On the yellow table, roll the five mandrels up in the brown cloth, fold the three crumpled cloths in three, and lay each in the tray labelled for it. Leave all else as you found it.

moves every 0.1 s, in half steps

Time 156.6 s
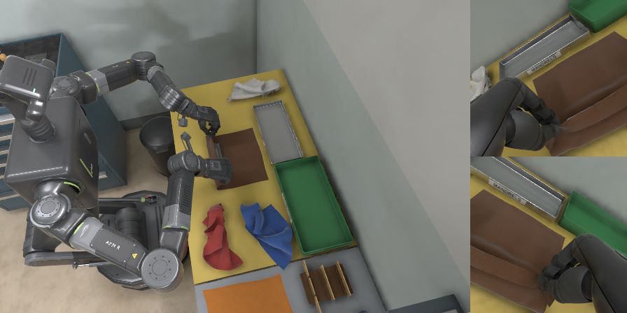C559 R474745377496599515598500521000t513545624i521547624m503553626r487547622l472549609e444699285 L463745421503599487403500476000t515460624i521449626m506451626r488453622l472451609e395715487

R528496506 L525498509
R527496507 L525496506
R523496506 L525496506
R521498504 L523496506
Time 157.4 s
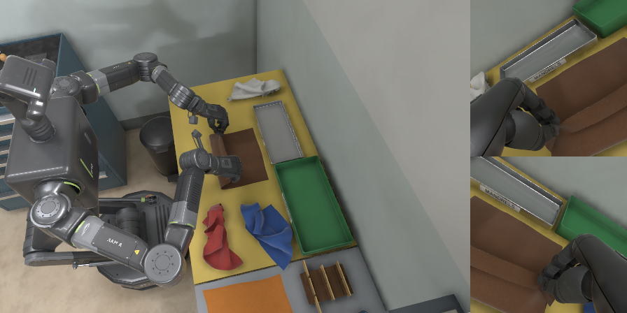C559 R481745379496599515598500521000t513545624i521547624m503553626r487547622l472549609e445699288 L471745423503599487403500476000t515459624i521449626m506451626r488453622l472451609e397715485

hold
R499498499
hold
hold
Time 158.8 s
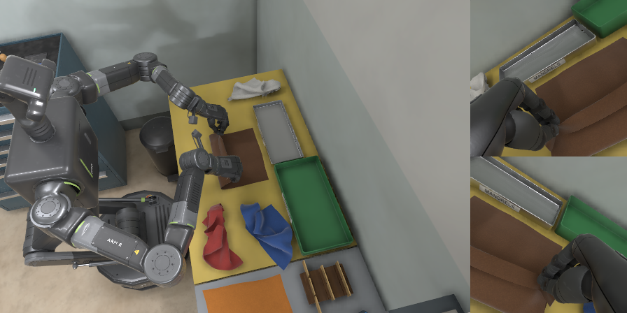C559 R481745379497599515598500521000t513545624i521547624m503553626r487547622l472549609e445699288 L471745423503599487403500477000t515459624i521449626m506451626r488453622l472451609e397715485

R501500501499498501500 L503500500500500503500
R506504503499498504500 L507504501499498504500
R511508503499498507500 L511508503499498507500
R514512503499500510500 L514512506497500508500
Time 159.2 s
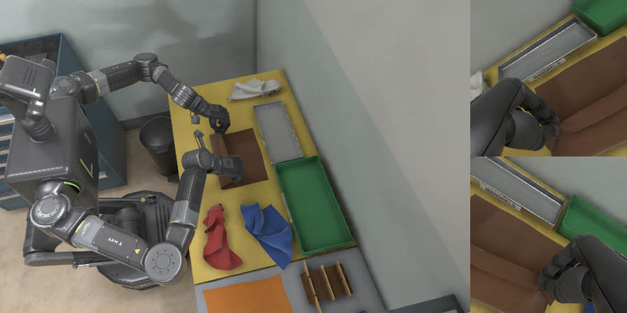C559 R482746379494599514597503522000t513545624i521547624m503553626r487547622l472549609e445699289 L472746423500599486403497476000t515459624i521449626m506451626r488453622l472451609e398715484

R517516503497500511500 L516516504497500511500
R514518503496498513500 L514518506496500513500
R514520503497498514500 L513520504497500514500
R511520503497498514500 L511520503497500514500
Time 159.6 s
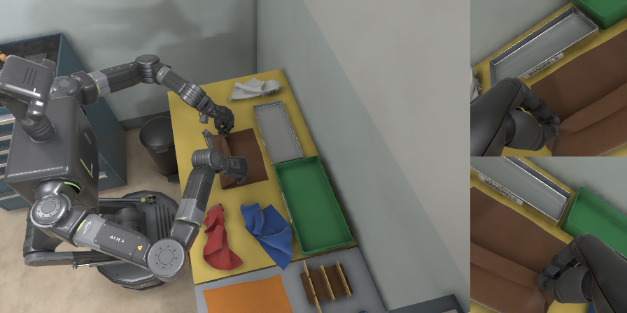C559 R485750380485598512597512523000t513545624i521547624m503553626r487547622l472549609e446700292 L475750424492598484403488477000t515459624i521449626m506451626r488453622l472451609e400716482

R510522501497500514500 L510522501497500514500
R507522501497498514500 L507524501496500513500
R503524500496500513500 L504524501496500513500
R501522499497500511500 L501522501497500511500
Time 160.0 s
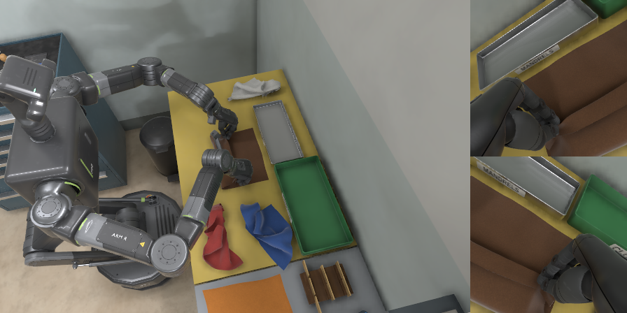C559 R487755380476597510595521523000t513545624i521547624m503553626r487547622l472549609e447701295 L476755424483597481405479477000t515459624i521449626m506451626r488453622l472451609e402717479

R497518500497500508500 L499516501499500510500
R499512499 L497512500
R497504500500500503500 L497506500
hold
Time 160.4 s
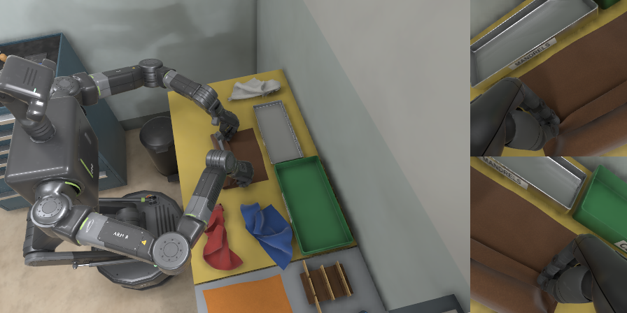C559 R487758380472596509594526523000t513545624i521547624m503553626r487547622l472549609e447702296 L476758424479596481406474477000t515459624i521449626m506450626r488453622l472451609e402717478

hold
hold
hold
hold
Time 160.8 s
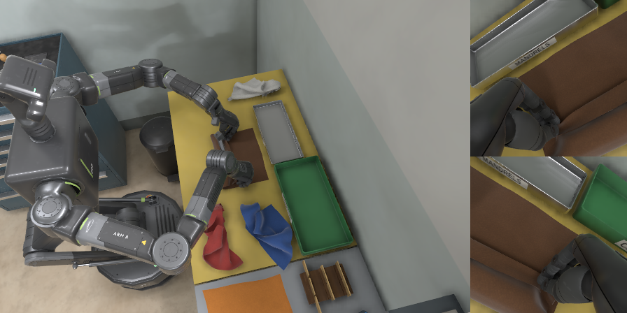C559 R487758380471595509594526523000t513545624i521547624m503553626r487547622l472549609e447702296 L476758424479596481406475477000t515459624i521449626m506450626r488453622l472451609e402717478

hold
hold
R500498500 L500498500
R501498501t504510496i499495498m501496498r500502500l500502501 Lt504473487i498517493m499507496r500498500l500498500
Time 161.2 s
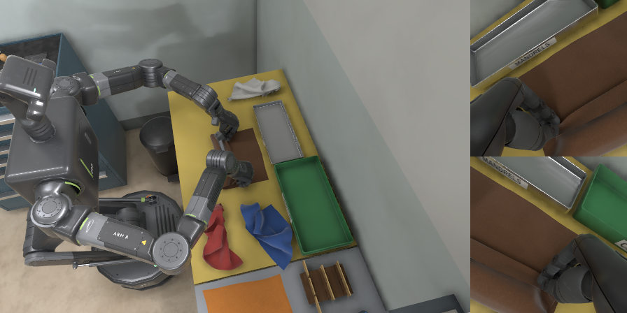C559 R487758380471595509594526523000t513545624i521547624m503553626r487547622l472549609e447702296 L476758424479596481406475477000t515459624i521449626m506450626r488453622l472451609e402717478

R503498500t503498499i500505501m500503499r500510501l499509501 L501498501t502490495i499503498m499497498r499490501l499492501
R501498501t502487500i500513501m500510499r500514501l500515500 L501496501t501507500i499495499m499490499r500486501l499484501
R501498501t503484501i501515501m500511499r500515500l500518500 L503496500t500512500i500487500m500489500r500483501l500483500
R501496501t503485501i500512501l501510499 L503498500t501515501i500483500m499486500r500490499l501489499
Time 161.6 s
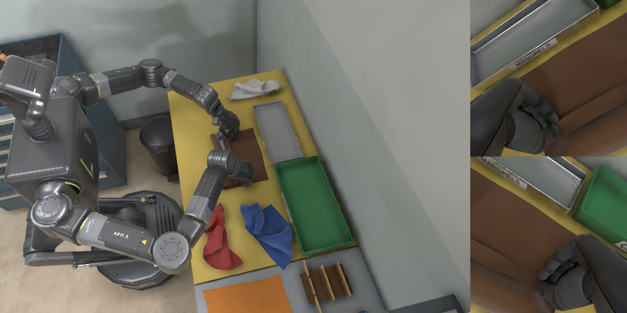C559 R487758380471595509594526523009t514536624i521557625m504561625r487560622l472563610e447702296 L477758425479596481406475477005t515463624i521444625m504442625r487439623l471437610e402717478

R503496500t501493501i500507500r500505499l501505500 L503498500t500509501i500489500m499492501
Rt500498500 L501498501t500503500i500497499m500496500
hold
R499498501i500501500 Lt500499500i500502500
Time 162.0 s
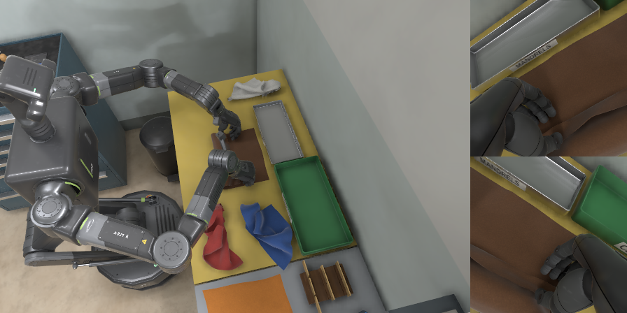C559 R488758380471595509594526523021t515529624i521564625m504565625r487565621l472568610e447702297 L478758425479596481406475477022t515472624i521434625m504435625r487435622l472433609e403717477

Rm500499500
Lt500497500i500499500r500504500l500504500
Lt501492498i500502499m500502499r500505500
R500494500 L500494500t501491498i500503499l500504500
R501488499500500497500 L501488501i500502500m500502500
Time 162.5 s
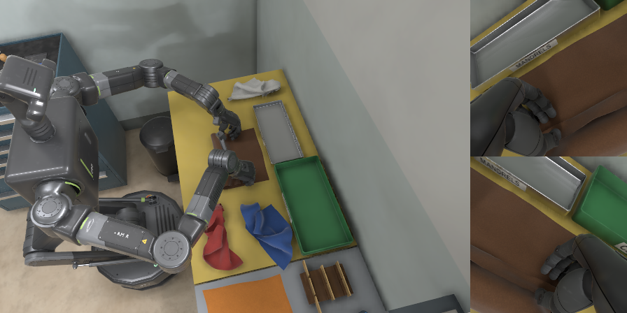C559 R488758381471595509594526523021t515529624i521565625m504564625r487565621l472568610e448702297 L478758425479596481406475477014t516465623i521436624m504437624r487439622l472437609e403717477

R503478500500500494500 L503478500500500497500t499506501i500499501m500499501r500496500l500496500e506486503
R501472499501500493500 L501470501500500494500t499508502e503484506
R500478500 L500476500
R499488499
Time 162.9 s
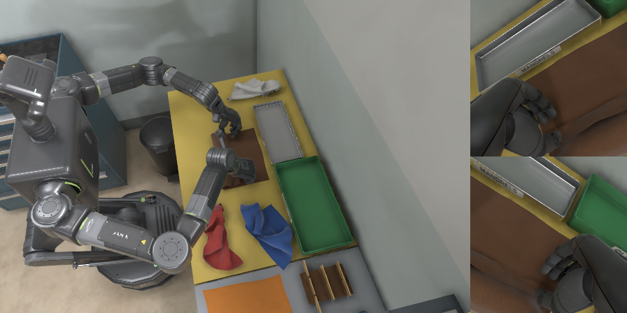C559 R489754381474596510595523523021t515529624i521565625m504564625r487565621l472568610e448701296 L478754425481596481405477477019t515470624i521436625m504436625r487436622l472433609e403715478

hold
Rt500499500i500502500m500502500r500502500l500501500 Lt500501500i500499500m500499500r500499500
R497494503501500499500t500493500i500507500m500507500r500507500l500507500 L497494497499500499500t500506500i500494500m500493500r500494500l500494500
R494490506503500497500t500487500i500512500m500513500r500511500l500511500 L496488493496500496500t500512500i500488500m500488500r500489500l500488500
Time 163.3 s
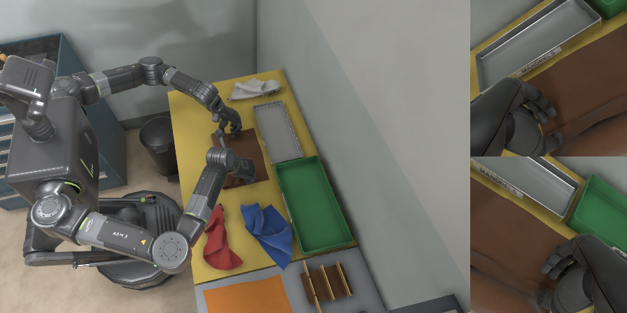C559 R489753381475596510595522523024t515527624i521567625m504567625r487567622l472569610e448701296 L478753425481596481405477477023t515472624i521434625m504434625r487433622l472432609e403715478

R490484510506500494500t500484500i500515500m500515500r500515500l500515499 L494484489494498491500t500516500i500484500m500485500r501489500l500484500
R487480513507502493500 L494482486492498489500m500488500r500488500
R484476515509502492500t500494500 L493480482489498486500r500492500
R483476517509502489500l500502500 L492476480489498483500
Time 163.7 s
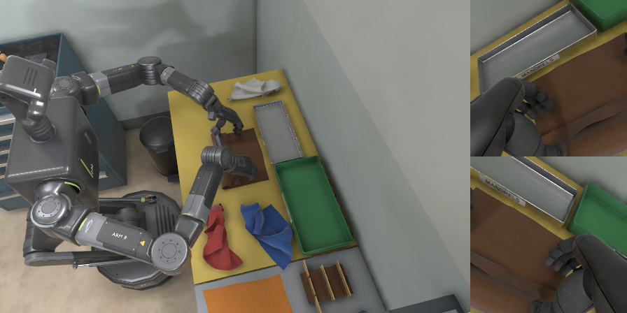C559 R487750383479597514596517523054t515512624i521581625m504581625r487582622l472584609e447700295 L478750422488596475404482477054t515487624i521419625m504418625r487419622l472416609e401716480

R481478515509500486500 L489478480490498482500
R479480513510500485500 L486480483493498482500
R477486505509500483500 L482488487497498480500
R475492500507502482500 L479492490502498479500
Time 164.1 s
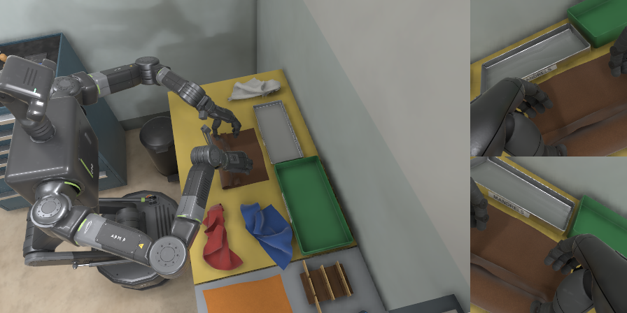C559 R484747386489597520597506524055t515512624i521582625m504582625r487582621l472585609e446700293 L476747419500596471403493477055t515488624i521418625m504418625r487418622l472416609e398718483

R473498496507502479500 L475498491503500477500
R470502493506500477500 L470500493506500477500
R468504490506500475500 L466502491506500475500
R465502493506500475500 L465502490506500475500
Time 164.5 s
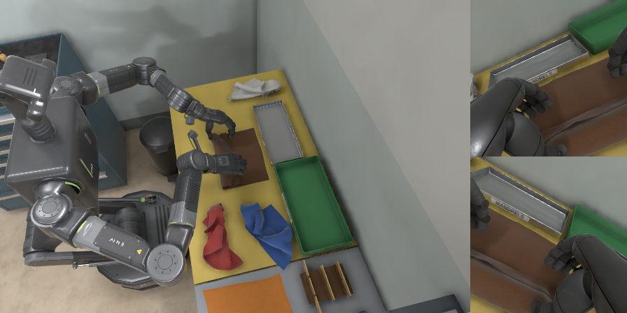C559 R480747385504597524597491523055t515512624i521582625m504582625r487582621l472585609e444703288 L472747417515595474403509476055t515488624i521418625m504418625r487418622l472416609e393721486

R466502491506500475500 L466504491506500475500
R470502493506498477500 L472502494506500477500
R477506494504500482500 L477506494504500482500e480512508
R486508497503500486500 L484506496504500487500
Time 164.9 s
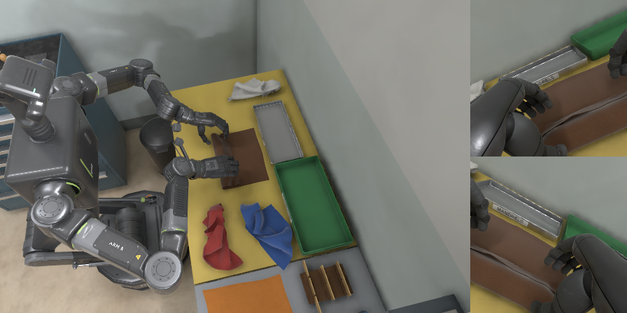C559 R475748384517595527594476523055t515512624i521582625m504582625r487582621l472585609e442707285 L467748416529593477406523477055t515488624i521418625m504418625r487418622l472416609e387725488

R492514500501500490500 L493512499503500492500
R494520500501500493500 L497520500501500493500
R497524500501500496500 L499526499
R500526500e499506501 L499528499501500496500
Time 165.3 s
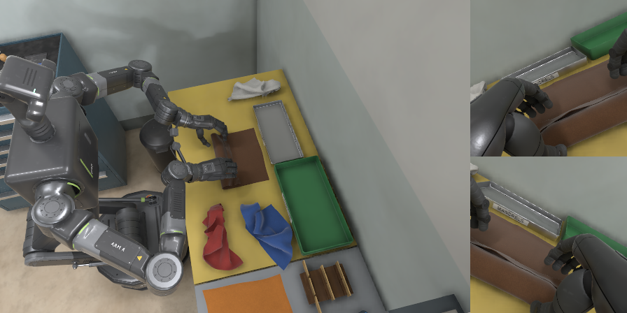C559 R474751384523593528593470522055t515512624i521582625m504582625r487582621l472585609e441710285 L466751416534591478407530477055t515488624i521418625m504418625r487418622l472416609e385728488

R499522507501498499500e514462511 L500524500
R499520504e528406526 L500520500
R501510499500500497500e525404523 L500510500
Re513442513 L499504501
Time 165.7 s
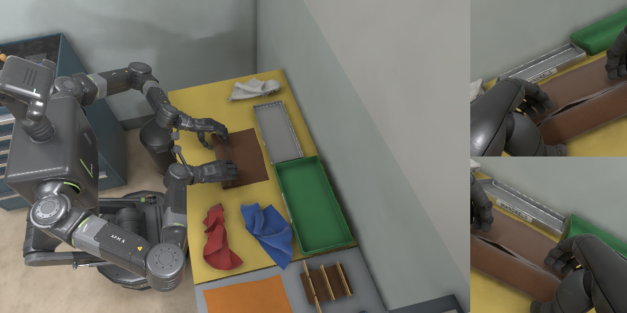C559 R474755384524593529592469523055t515512624i521582625m504582625r487582621l472585609e445698288 L467755416535591479408531477055t515488624i521418625m504418625r487418622l472416609e384730487

R499500496
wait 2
L499498499
Rt500502500i500499500m500499500r500499500l500498500 Lt500498500i500501500m500501500r500501500l500501500
Rt500506500i500493500m500494500r500495500l500494500 Lt500494500i500507500m500507500r500507500l500506500
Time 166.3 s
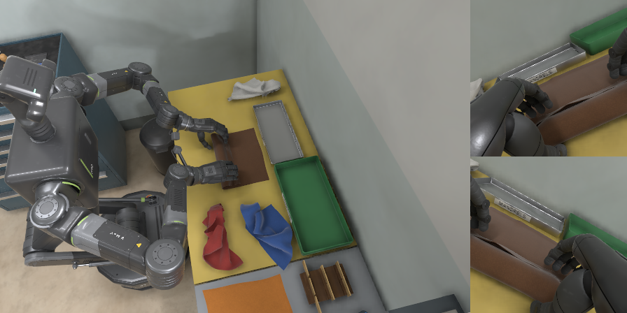C559 R474756384524593529592469523054t515512624i521582625m504581625r487582621l472584609e445696288 L467756416535591479408531477055t515488624i521418625m504418625r487418622l472416609e384730487

R500498500500500503500i500490500m500490500 L499500499499500501500i500510500m500511500r500510500l500510500
R500498500499500504500t500505500i500495500m500495500r500495500l500495500 L500500500t500495500i500505500m500505500r500505500l500504500
R501498499499500504500t500504500i500496500m500495500r500495500l500494500 L500500500499502504500t500496500i500505500m500505500r500505500l500504500
R500500500499500504500t500504500i500498500r500495500 L500500500500502506500t500496500
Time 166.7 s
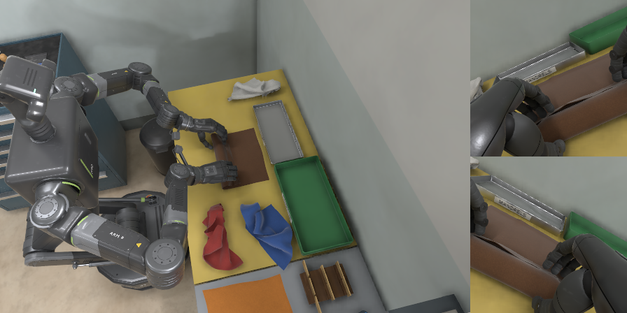C559 R475756384522593528593471523041t515518624i521574625m504574625r487576622l472577609e445695288 L467756416534591478407529477041t515482624i521426625m504426625r487426622l472423609e384730487

R501500501500500506500t500504500 L501500501500500506500t500496500
R501500501500500506500t500502500i500498500 L500500500499500504500i500502500r500506500l501506500
R500500500499500504500t500506499i500495499m500498500r500493500l500494500 L500500500499500504500t501492498i500505499m500503499r500506500l501507500
R500500500499500504500t500509499i500494499m501497500 L500500500499500504500t501492498i500505499r500506500l500507500
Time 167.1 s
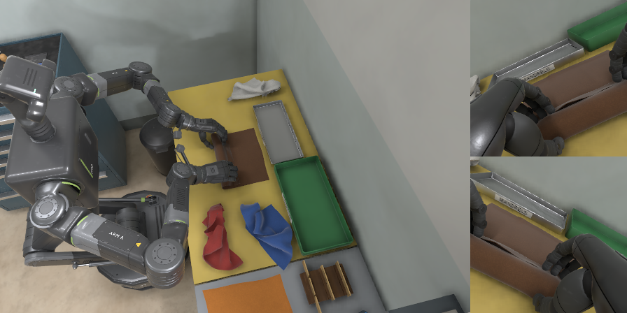C559 R475756384519594528594474523035t515521624i521571625m504571625r487572622l472574609e446695289 L467757416531592477406526478034t515478624i521429625m504429625r487431622l472428609e385729487

R500500500t500507499r500494500l500494500 Lt500494499
R500500500500500503500t500503500r500496500l500496500 L500500500t500499500i500501500m500501500
Rm500498500r500497500 Lt499501500r500501500
Rt500499500i500499500l501498500 Lt499502500r500501500l500501500
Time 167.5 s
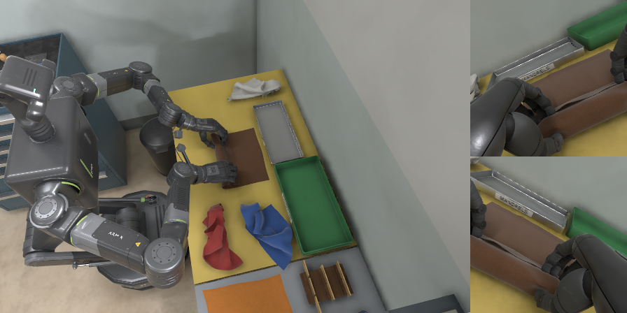C559 R475757384517595528594476523026t515527624i521567625m504569625r487565622l472566609e446694289 L467757416530593477406525477028t516474623i521432625m504430625r487435622l472433609e385729487

Rr500498500l501498500
Lt500501501
Rl500499500 Lt500501501
hold
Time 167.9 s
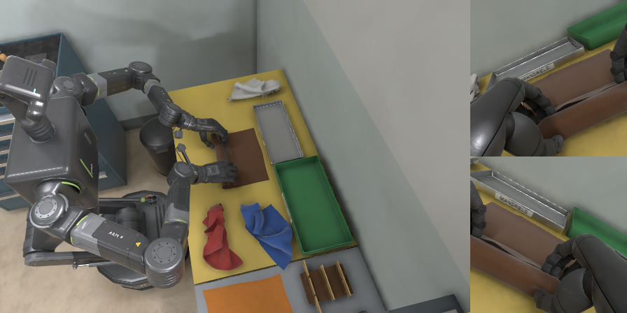C559 R475757384517595528594476523027t515525624i521567625m504568625r487562622l473564609e446694289 L467757416530593477406525477030t515477624i521432625m504430625r487436622l472434609e385729487

Rt500499500 Lr500501500
Rt500501500 Lt500499500m500502500
Rt500505500i500497500m500498500 Lt500494499i500503500m500503500l501501500
Rt501509498i500495499m500497499 Lt500491498i500505499m500504500
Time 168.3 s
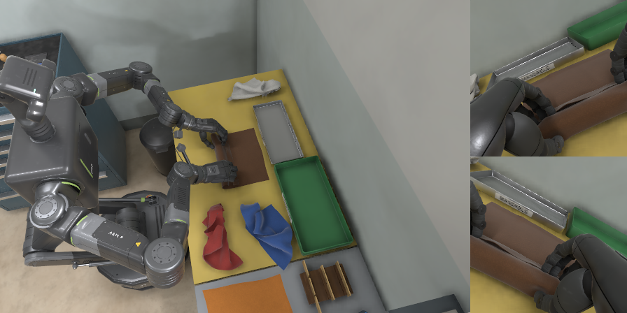C559 R475757384517595528594476523027t515525624i521567625m504568625r487562622l473564609e446694289 L467757416530593477406525477030t515476624i521432625m504430625r487437622l472434609e385729487

Lt500490498
Rm500496499r500499500l500499500 Li500505499m500504499r500501500l500501500
Rt500505499m500497499
Lm500505499
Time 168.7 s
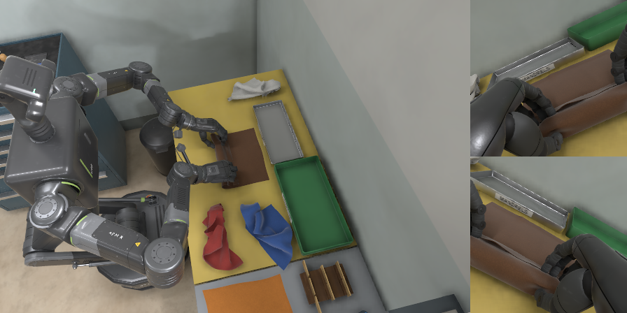C559 R475756384517595528594476523024t516527623i521566625m504568625r487562622l472563609e446694289 L467756416530593477406525477025t516473624i521434625m504431625r487437622l473435609e385729487

Rt500506499 Lt500493499r500501500l500501500
Li500505499
hold
R500500500499502501500 L499502499500500503500t500494499r500501500l500501500
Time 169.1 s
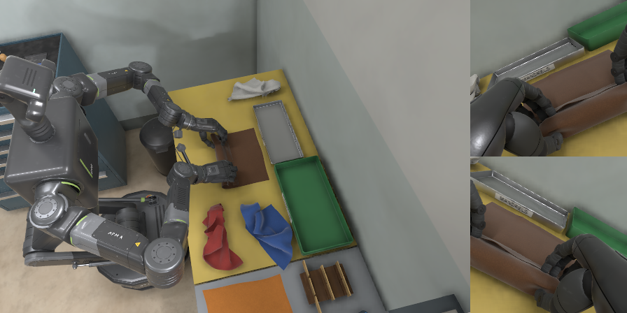C559 R475756384517595528594476523024t516527623i521566625m504568625r487561622l472563609e446694289 L467756416530593477406525477025t516473624i521434625m504431625r487438622l472436609e385729487

R500500500499502504500t500505499 L501502499499500507500t500495499i500504499
R503500500497500508500m500497500 L503500500497500511500t500496499
R503498500497500511500i499496500 L503500500496500513500t500497500i500503500
R503498500496500516500 L503500500496500516500t500498500i500502500m500503500
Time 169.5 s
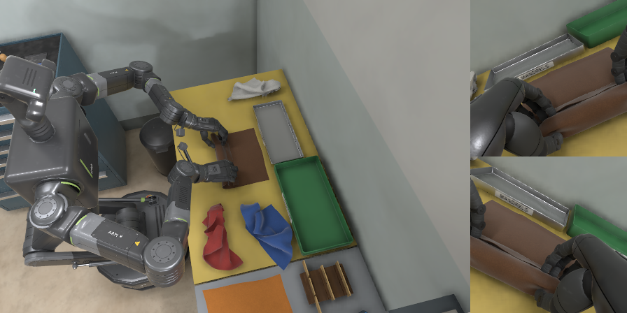C559 R475756384513596526595480523024t516527624i521566625m504567625r487561622l472563609e446693289 L468756416525594476405519477025t516473624i521434625m504432625r487439622l472437609e387727487

R503498500496500518500 L503498500496500518500
R506498500494500523500t500504500r500499500l500499500 L506498500496500521500r500501500l500501500
R507498501493500524500t500502500i500497499 L506498500494500525500t499499500
R507498501494500525500t500502500 L508498500493500527500e524476493
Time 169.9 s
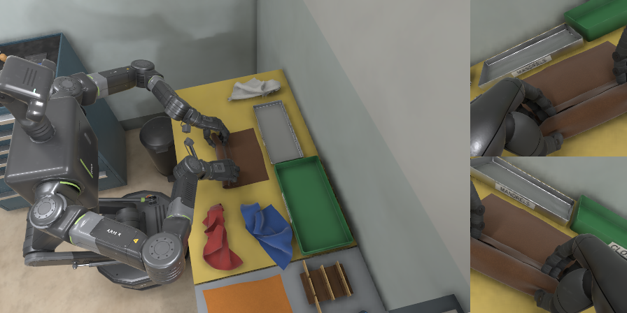C559 R476756384501597523597494523024t515526624i521565626m504566625r487561622l472562609e446689291 L468756416512596473403506477025t516473624i521434625m504433626r487440622l472438609e390725486

R507498501493500527500t500502500r500499500l500499500 L507496501493500527500r500501500l500501500
R507496501494500528500t500502500i500499500 L507494501493500527500m500502500
R507496501494500528500t500502500 L507494501494500528500
R508494503494500528500 L510496501494500528500
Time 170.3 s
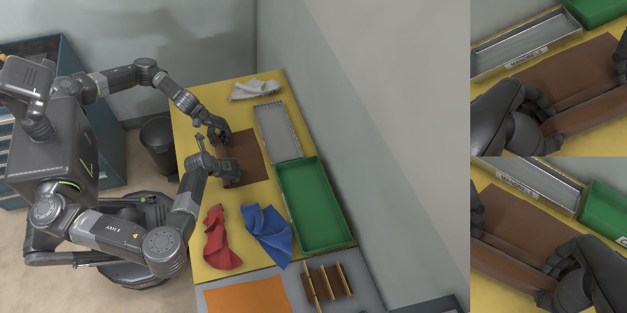C559 R477756384483597519597513523025t515525625i521565625m504566625r487560622l472562609e447686293 L469756417495595469404487477025t515474625i521435625m504434626r487440622l472439609e395721484

R508494503493500527500r500499500 L510496501493500527500
R508494503493500527500l500499500 L510496501493500527500m500502500r500501500
R508496503493500527500 L508496503493500527500
R510498501494500528500i500499500 L510496501494500528500l500501500
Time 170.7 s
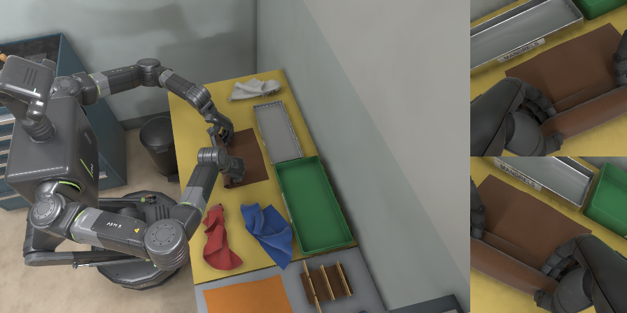C559 R479755384466593514593531522024t515526625i521564625m504565625r487559622l472561609e448685298 L471755417478591464408469478023t515474625i521435625m504435626r487441622l472439609e400719480

R510498501494500528500 L508498503494500528500i500502500
R510498501494502528500i500499500m500499500r500499500 L510496501493500527500
R508496503493500527500 L510496501493500527500m500501500
R508498503493500527500t500499500i500504500m500503500r500507500l500508500 L510498501493500527500t500499500r500501500l500501500
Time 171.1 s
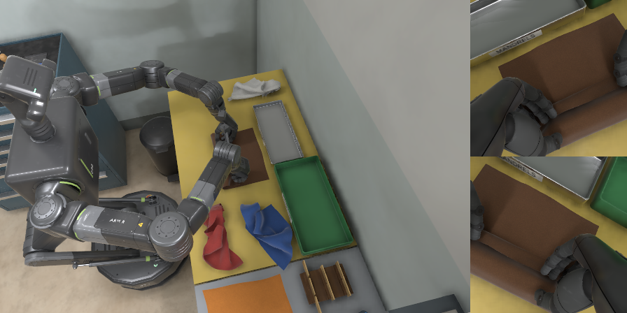C559 R480755385451586512586547520021t515527624i521563625m504564625r487559622l472561609e450687304 L472755417463584461414453479021t515472624i521437625m504436626r487441622l472440609e405717475

R508498503493500527500r500509500 L508498503493500527500t500501500i500496500m500497500r500493500l500491500
R507500501494500520500r500507500l500508500 L506500503496500518500m500496500
Rr500504500 Lr500493500l501493500
L499498501501500501500t500501500r500495500l500497500
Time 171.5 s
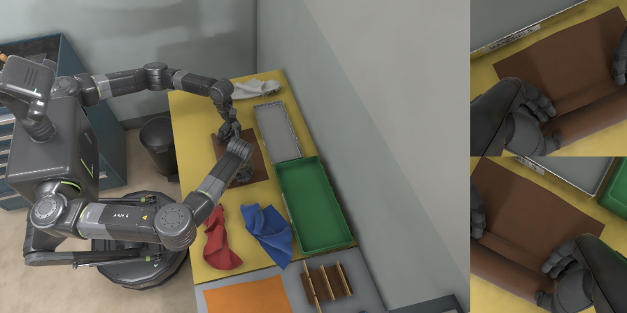C559 R481754385438578508578560518026t515527624i521567625m504567625r487567622l472569609e451689309 L474755418451576458422440482025t515473624i521433625m504433626r487435622l472431609e409715471

Lr500497500
hold
hold
R497490503 L500490497
R496482504503502500500 L499480493501502499500
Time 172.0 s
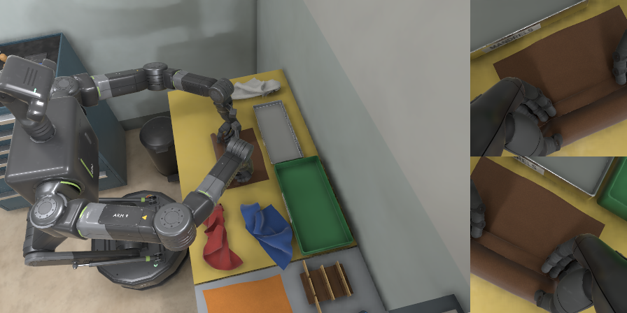C559 R481754385438578508578560518026t515527624i521567625m504567625r487568622l472570609e451689309 L473755418451576458422440481026t515474624i521433625m504433626r487432622l472431610e409715471

R494472506506502497500 L499470490504502496500
R494470506509502494500 L496468490506502494500
R493470504507502490500 L494472491506502492500
R487476501506502489500 L487476493506502489500
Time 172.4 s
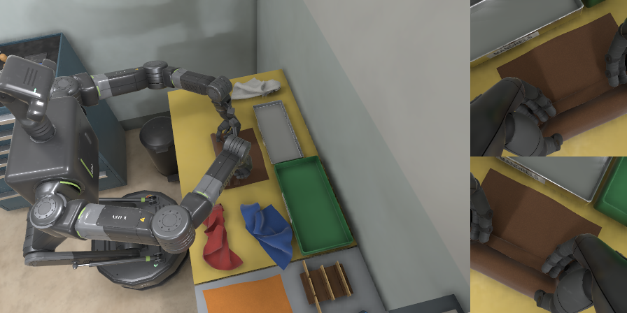C559 R481750386440579511579557520026t515527624i521567625m504567625r487568622l472570609e450687307 L473750416452579461421442481026t515474624i521433625m504433626r487432622l472431610e410713471

R477482497504500484500 L476482493504502484500
R468488493504500482500 L466486491506500480500
R459490490504500479500 L459492490506500477500
R455494488506500477500 L456494490506500477500
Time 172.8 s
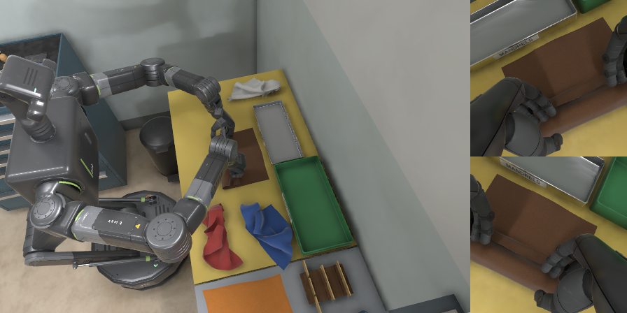C559 R476747386450586514586546521026t515526624i521567625m504567625r487568622l472570609e449683300 L469747415463586465414454479026t515474624i521433625m504433626r487432622l472431610e406714476

R458498488506500477500 L458500491504500479500
R463502491506500480500 L463502491504500482500
R470506493504500484500 L472504491503500486500
R479504496503500489500 L477504494503500489500
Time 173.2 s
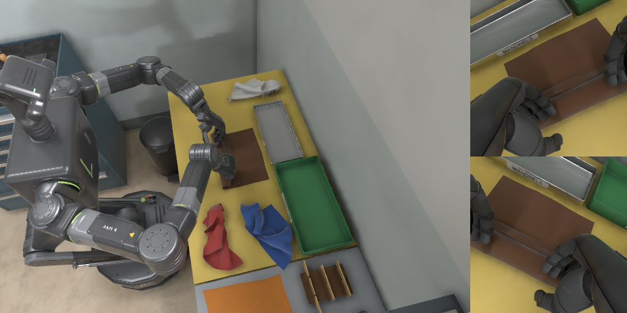C559 R469748384462591518592533522026t515526624i521567625m504567625r487568622l472570609e447682293 L462748413474591467409466478026t515474624i521433625m504433626r487432622l472431610e400716481

R487502498
L494500500500500497500
hold
R499498499
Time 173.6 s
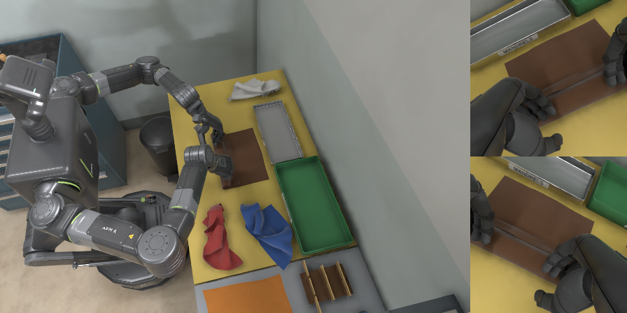C559 R468748384465592518592531522026t515526624i521567625m504567625r487568622l472570609e446682292 L461748413477592468408469477026t515474624i521433625m504433626r487432622l472431610e399717482

hold
R499498499 L497500500
R497502500 L497502500
R497504500 L499506499
R497506500 L500506500
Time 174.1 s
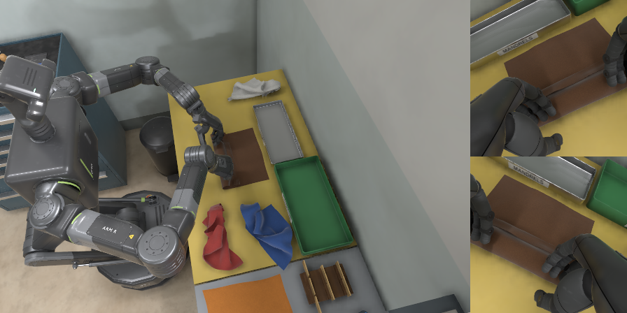C559 R468749384465592518592531522026t515526624i521567625m504567625r487568622l472570609e446682292 L461749413477592468408469477026t515474624i521433625m504433626r487432622l472431610e399717482

R499504499 L499506499
R499506499 L497504500
R499504499 L497504500
R497506500 L499504501
